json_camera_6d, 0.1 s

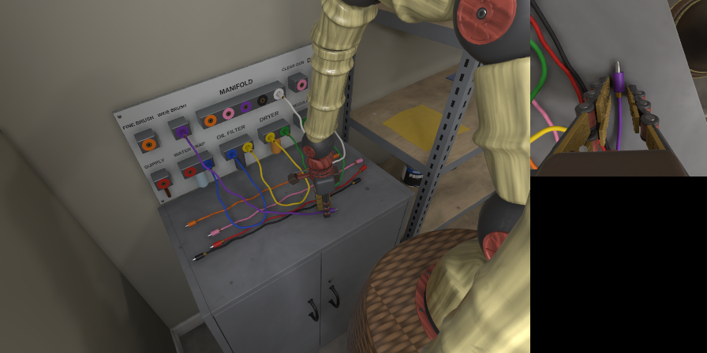R 189 101 974, 20 67 71, 13 70 -70, 23. Base. Camera 781, -11 -72 -68
{"arm": {"position": [0.189, 0.101, 0.974], "rotation": [0.971, -0.233, -0.055, 0.128, 0.702, -0.701], "gripper": 0.023}, "base": [0.000, 0.000, 0.000]}

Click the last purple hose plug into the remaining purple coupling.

{"arm": {"position": [0.189, 0.104, 0.977], "rotation": [0.971, -0.232, -0.056, 0.128, 0.704, -0.699], "gripper": 0.000}, "base": [0.000, 0.000, 0.000]}
